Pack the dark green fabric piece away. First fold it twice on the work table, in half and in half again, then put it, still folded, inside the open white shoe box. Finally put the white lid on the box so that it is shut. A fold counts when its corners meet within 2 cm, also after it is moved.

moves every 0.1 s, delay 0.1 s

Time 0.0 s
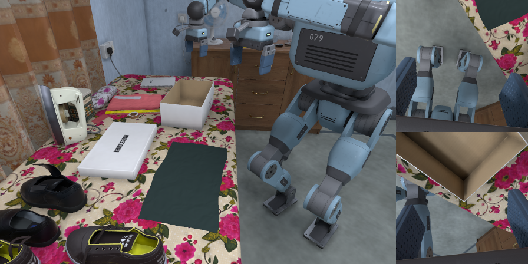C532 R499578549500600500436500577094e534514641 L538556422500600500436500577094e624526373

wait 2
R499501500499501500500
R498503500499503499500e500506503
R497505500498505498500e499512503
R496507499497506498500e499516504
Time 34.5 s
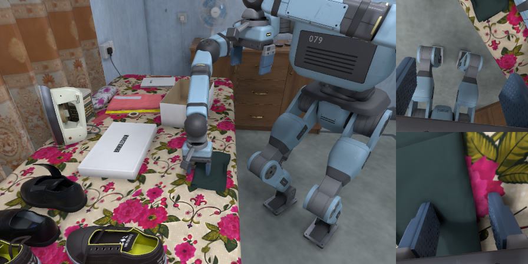C532 R503646418505600499402506518056e512568512 L538555422500600500436500577094e624527374

R505506499500500499488
R506506499
R505506500500501498490
R507506499500500497500
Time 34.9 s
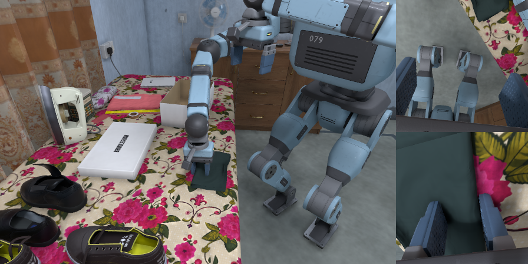C532 R505646417508600498402508518030e512568512 L538555423500600500436500577094e624527374

R507506499500500497490
R509506499500500497490
R508505499500500498490e501501499
R509505499500500499490e500498498
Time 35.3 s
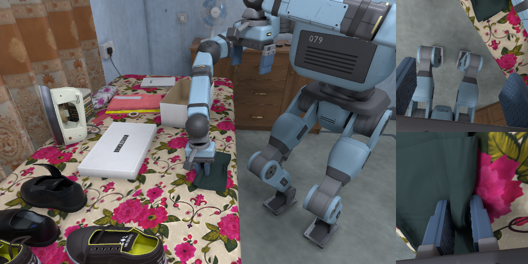C532 R507646417512599497402512518021e512569512 L538556423500600500436500577094e624527374

R509504499500500499490e500499499
R506502499e501502500
R503501500501500500493
R502501500500500500493
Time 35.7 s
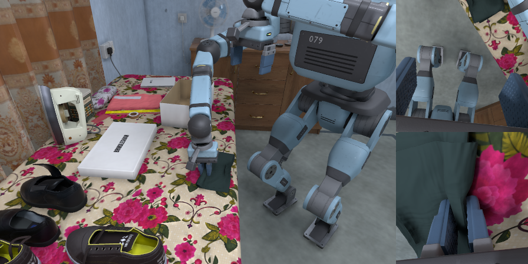C532 R509646416513599498402513518014e512568512 L538555422500600500436500577094e624527374

R502501500500500500493
R501501501500500500494
R501501500500500499494
R501501500500500499494
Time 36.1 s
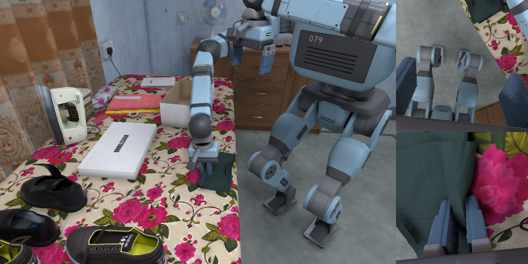C532 R510646416512599498402513518013e512568512 L538556422500600500436500577094e624527374

hold
hold
hold
R500489502
R501476503
